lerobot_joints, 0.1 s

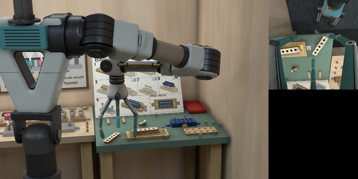R joints 57 59 -83 138 63 -88 8, 378 -189 40, 0 0 -100, 33 94 0, 130, tips 0 -72 200, 62 36 199, -62 36 199. Torso joints 440. Base. Camera -1154 -473 653, 95 13 -27, 13 -99 -3
{"j1.pos": 57.5, "j2.pos": 58.9, "j3.pos": -83.3, "j4.pos": 138.0, "j5.pos": 62.8, "j6.pos": -88.0, "j7.pos": 7.7, "grip.pos": 75, "thumb_x.pos": 0.0, "thumb_y.pos": -71.6, "thumb_z.pos": 199.7, "index_x.pos": 61.9, "index_y.pos": 35.8, "index_z.pos": 199.3, "middle_x.pos": -62.0, "middle_y.pos": 36.2, "middle_z.pos": 199.4, "t1.pos": 440.0, "forward.pos": 0.0, "left.pos": 0.0, "turn_left.pos": 0.0}

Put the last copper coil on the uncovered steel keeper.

{"j1.pos": 55.8, "j2.pos": 58.1, "j3.pos": -84.4, "j4.pos": 136.2, "j5.pos": 60.4, "j6.pos": -86.5, "j7.pos": 6.7, "grip.pos": 74, "thumb_x.pos": 0.0, "thumb_y.pos": -70.7, "thumb_z.pos": 199.4, "index_x.pos": 62.0, "index_y.pos": 35.7, "index_z.pos": 199.4, "middle_x.pos": -62.1, "middle_y.pos": 36.0, "middle_z.pos": 199.2, "t1.pos": 439.9, "forward.pos": 0.0, "left.pos": 0.1, "turn_left.pos": 0.0}
